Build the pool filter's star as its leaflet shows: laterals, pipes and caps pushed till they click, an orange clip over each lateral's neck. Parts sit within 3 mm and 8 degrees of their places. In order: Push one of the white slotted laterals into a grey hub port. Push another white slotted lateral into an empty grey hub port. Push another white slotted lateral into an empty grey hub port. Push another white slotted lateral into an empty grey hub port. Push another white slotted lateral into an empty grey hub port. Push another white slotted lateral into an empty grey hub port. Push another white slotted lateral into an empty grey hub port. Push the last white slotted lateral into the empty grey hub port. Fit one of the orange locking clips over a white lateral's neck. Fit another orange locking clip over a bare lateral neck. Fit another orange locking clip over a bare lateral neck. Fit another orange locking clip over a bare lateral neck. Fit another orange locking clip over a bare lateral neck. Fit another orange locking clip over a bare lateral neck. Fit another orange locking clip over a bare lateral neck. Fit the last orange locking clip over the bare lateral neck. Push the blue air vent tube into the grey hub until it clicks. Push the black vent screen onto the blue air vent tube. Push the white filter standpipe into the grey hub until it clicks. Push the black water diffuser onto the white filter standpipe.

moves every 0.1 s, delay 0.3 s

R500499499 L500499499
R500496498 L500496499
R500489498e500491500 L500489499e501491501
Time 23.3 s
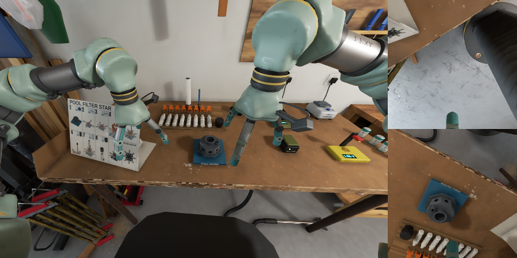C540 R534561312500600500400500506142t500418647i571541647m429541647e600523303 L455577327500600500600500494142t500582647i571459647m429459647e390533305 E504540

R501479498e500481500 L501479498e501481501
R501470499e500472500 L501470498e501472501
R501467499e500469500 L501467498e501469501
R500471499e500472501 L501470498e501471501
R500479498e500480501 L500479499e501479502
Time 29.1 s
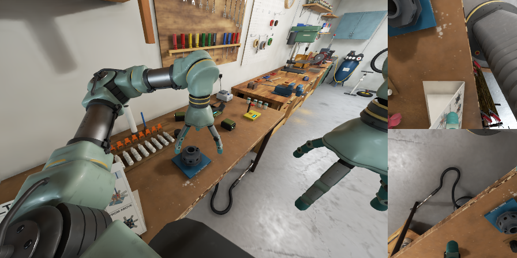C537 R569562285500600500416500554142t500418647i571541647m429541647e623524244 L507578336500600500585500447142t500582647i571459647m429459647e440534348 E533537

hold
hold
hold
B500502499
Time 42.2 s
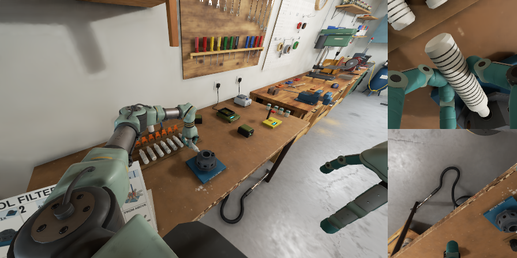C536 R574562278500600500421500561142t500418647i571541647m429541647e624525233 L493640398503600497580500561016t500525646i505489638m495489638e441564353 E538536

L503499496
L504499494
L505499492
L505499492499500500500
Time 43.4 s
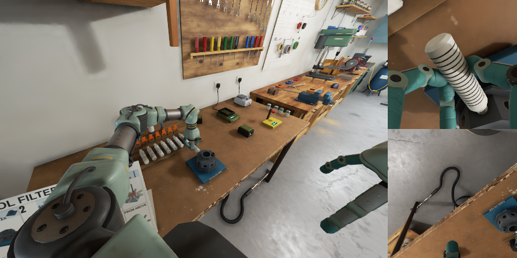C536 R574562278500600500421500561142t500418647i571541647m429541647e624525233 L496640395503600496580500561016t500525646i505489638m495489638e441564353 E538536

L504498492
L504498493
hold
L500498498
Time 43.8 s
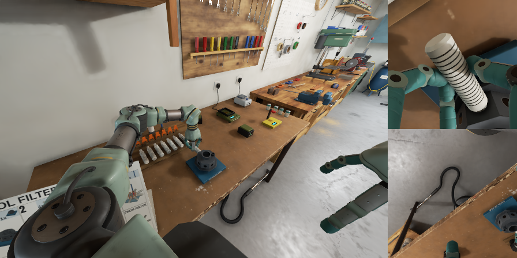C536 R574562278500600500421500561142t500418647i571541647m429541647e624525233 L497640393503600496579500561016t500525646i505489638m495489638e441564353 E538536

hold
hold
hold
hold
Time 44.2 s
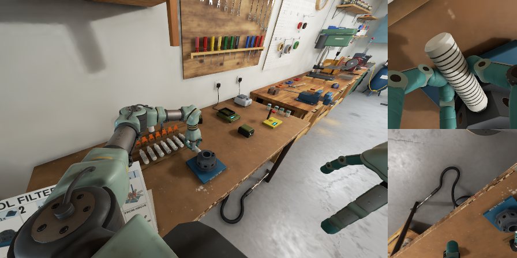C536 R574562278500600500421500561142t500418647i571541647m429541647e624525232 L497640392503600496579500561016t500525646i505489638m495489638e441564352 E538536

L501498498
L502498496500501500500
L504498493
L506498491
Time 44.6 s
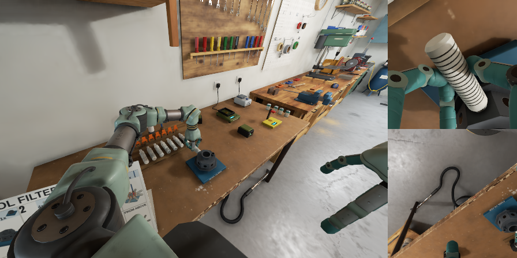C536 R574562278500600500421500561142t500418647i571541647m429541647e624525233 L497640393503600496579500561016t500525646i505489638m495489638e441564353 E538536

L507497488500502500500
L508497488
L508498488
L506499490
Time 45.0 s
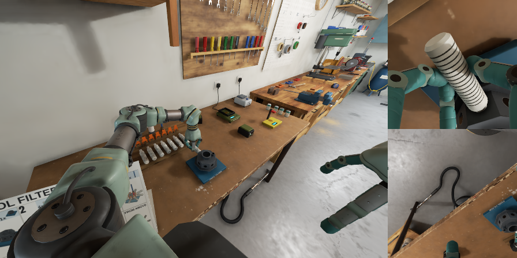C536 R574562278500600500421500561142t500418647i571541647m429541647e624525232 L497640392503600496580500561016t500525646i505489638m495489638e441564353 E538536

L503498494499501500500
L501497497499500500500
L499497500
L499498500
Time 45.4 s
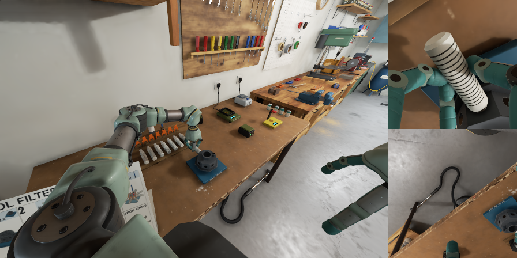C536 R575562277500600500421500561142t500418647i571541647m429541647e625525231 L498640391502600497580500560016t500525646i505489638m496489638e441564352 E538536

L499498500
hold
hold
hold
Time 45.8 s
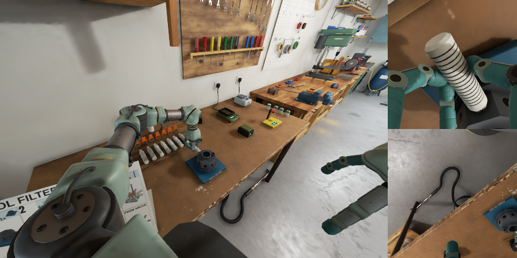C536 R574562277500600500421500561142t500418647i571541647m429541647e624525232 L497640393502600496579501561016t500525646i505489638m495489638e441564353 E538536

hold
hold
hold
hold
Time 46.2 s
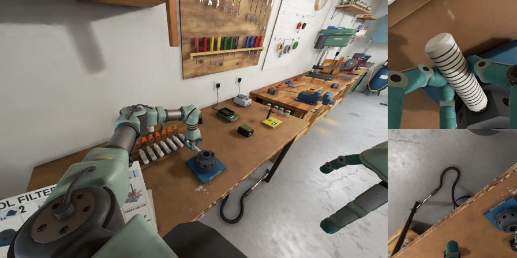C536 R574562278500600500421500561142t500418647i571541647m429541647e624525233 L497640393502600496580501560016t500525646i505489638m495489638e441564353 E538536

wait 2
L502498494
L505498490500501500500
L508498487500502500500
L509497486
L510497486
L510498487
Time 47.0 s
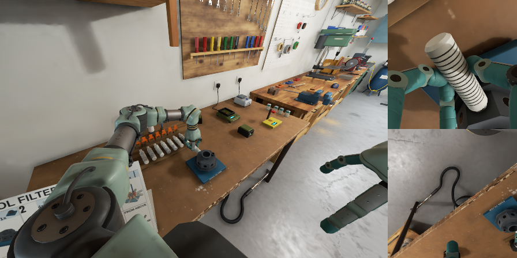C536 R574562278500600500421500561142t500418647i571541647m429541647e624525233 L497640393502600496580500561016t500525646i505489638m495489638e441564353 E538536

L509499487
L508499487
L507499487
L506498486
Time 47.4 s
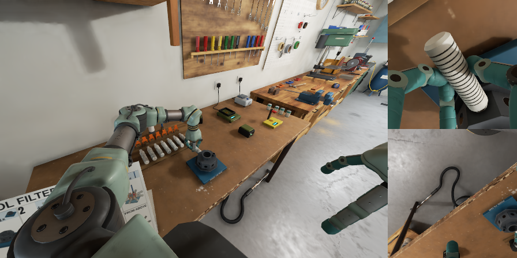C536 R574562277500600500421500561142t500418647i571541647m429541647e625525231 L498640391502600497580500560016t500525646i505489638m496489638e441563352 E538536

L507498487
L507498488
L505498492
L501498497499501499500
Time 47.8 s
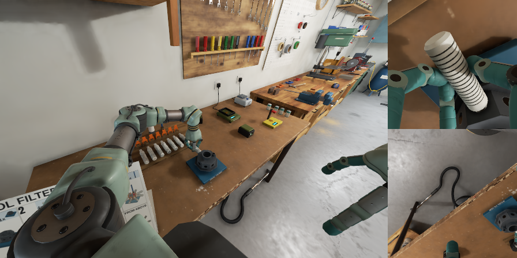C536 R575562277500600500421500561142t500418647i571541647m429541647e625525231 L498640391502600498580500560016t500525646i505490638m496490638e441564352 E538536

L499498499
L498498501499500500500
L498498501
L499498501
